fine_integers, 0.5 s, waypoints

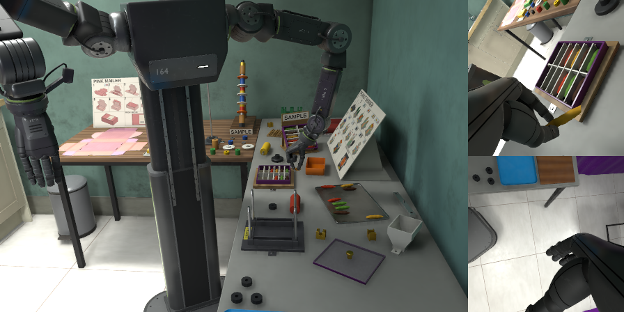R 421 -359 445, -70 -12 -71, 70 13 -71, 81, tips 13 -10 103, 18 89 104, 3 90 105, -11 90 102, -24 88 86. L 6 422 100, 13 -4 -99, 77 63 7, 1, tips 12 -30 105, 13 -49 105, 5 -37 59, -8 -34 52, -18 -33 47. Base. Camera 1219 -265 716, -87 32 -37, 36 93 -6
42065,-35867,44522,-16185,-19329,7974,8060,1253,-1036,10329,1775,8901,10427,330,8964,10527,-1055,8992,10217,-2367,8785,8576,586,42194,9974,12991,27138,277,63,1228,-2968,10467,1321,-4897,10548,509,-3685,5917,-808,-3420,5213,-1787,-3314,4699,0,0,0

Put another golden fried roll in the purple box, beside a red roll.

42037,-35876,44526,-16184,-19330,7975,8060,1252,-1034,10330,1776,8898,10428,330,8961,10529,-1056,8989,10218,-2368,8783,8577,-7808,36557,9040,7797,27855,-816,0,1267,-3410,10342,1355,-4521,10431,503,-3672,5891,-814,-3431,5208,-1765,-3310,4734,2,2,1
